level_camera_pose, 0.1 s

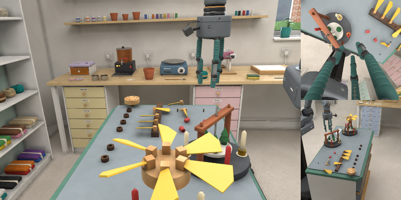R 188 190 713, -1 100 1, -89 -1 46, 48. Base. Camera 1256, -1 33 94, 100 4 0
R547547428499600501411499546048 B500500500

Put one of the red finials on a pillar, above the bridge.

R547547428499600500411499546048 B516442541
